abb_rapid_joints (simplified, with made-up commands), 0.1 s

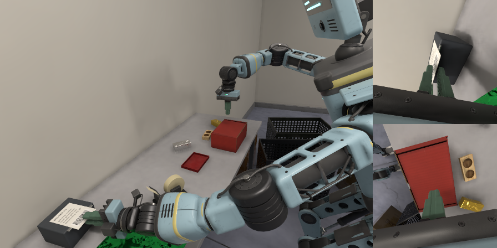R joints 136 28 -113 89 108 -77 -33, 555 -149 181, -1 0 -100, 100 -2 -1, 0. L joints 89 47 -88 40 -60 -23 65, 749 602 77, 94 31 -12, -12 -3 -99, 12. Torso joints 393. Base. Camera 247 804 565, 47 -78 -41, -87 -49 -7
T_ROB_R: MoveAbsJ [136.5,27.6,-113.1,88.6,107.5,-76.8,-33.4], v10, fine, tool0;
T_ROB_R: g_MoveTo 0.0;
T_ROB_L: MoveAbsJ [88.9,46.6,-87.9,40.1,-59.6,-22.9,64.6], v10, fine, tool0;
T_ROB_L: g_MoveTo 11.5;
Set_torso [393.0];
Set_base [0.0,0.0,0.0];

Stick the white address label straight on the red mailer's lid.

T_ROB_R: MoveAbsJ [136.4,27.6,-113.2,88.5,107.4,-76.8,-33.3], v10, fine, tool0;
T_ROB_R: g_MoveTo 0.2;
T_ROB_L: MoveAbsJ [88.8,46.5,-87.9,40.0,-59.7,-22.9,64.7], v10, fine, tool0;
T_ROB_L: g_MoveTo 0.0;
Set_base [0.0,-0.1,0.0];
